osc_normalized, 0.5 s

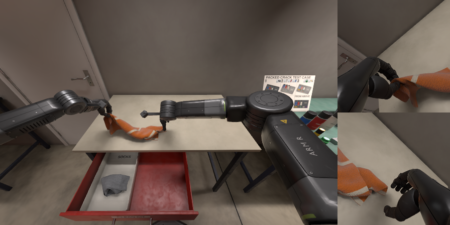R 559 21 244, 3 0 -100, 100 9 3, 45, tips 15 17 124, 21 77 125, 4 77 125, -12 77 122, -27 80 110. L 579 332 308, 17 -1 -99, -98 6 -17, 2, tips 18 -43 123, 22 -62 125, 8 -59 128, -12 -53 122, -28 -56 109. Base. Camera 96 1 713, 78 -1 -63, -2 -100 0

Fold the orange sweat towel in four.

[0.006, -0.004, -0.002, 0.000, 0.000, 0.000, 0.05, 0.000, 0.000, 0.000, 0.000, 0.000, 0.000, 0.000, 0.000, 0.000, 0.000, 0.000, 0.000, 0.000, 0.000, 0.000, 0.003, -0.008, 0.004, 0.000, 0.000, 0.000, 1.00, 0.000, 0.000, 0.000, 0.000, 0.000, 0.000, 0.000, 0.000, 0.000, 0.000, 0.000, 0.000, 0.000, 0.000, 0.000, 0.000, 0.000, 0.000]
